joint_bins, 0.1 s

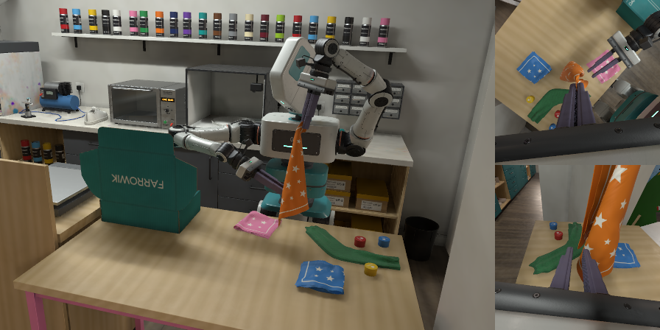R joints 88 61 -89 126 -59 29 -35, 401 -5 200, 14 90 -41, 99 -16 0, 18. L joints 144 15 -102 59 -43 106 11, 437 66 456, 11 -18 -98, -64 -76 7, 2. Torso joints 328. Base. Camera 1767 224 747, -92 -24 -32, -27 96 4

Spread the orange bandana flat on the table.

132 126 123 130 119 123 138 36 128 128 128 128 128 128 128 0 128 128 128 128
